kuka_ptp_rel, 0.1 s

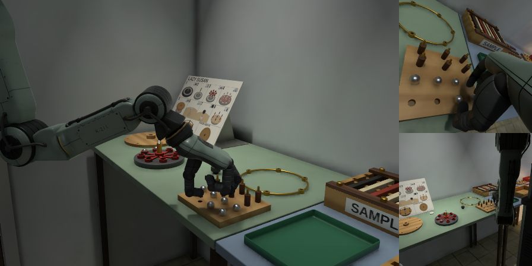R joints 50 7 107 9 -76 -13, 464 -379 44, 3 -2 -100, 80 -59 3, 22, tips 22 28 129, 22 84 131, 8 53 89, -13 49 79. Torso joints 610. Base. Camera -20 -947 380, 60 77 -23, 79 -62 1

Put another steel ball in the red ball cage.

PTP_REL {A1 -0.07, A2 -0.34, A3 -1.14, A4 0.02, A5 1.47, A6 -0.17}
GRIP(15.9)
SET_index({index_x 0.6, index_y -1.6, index_z 0.0})
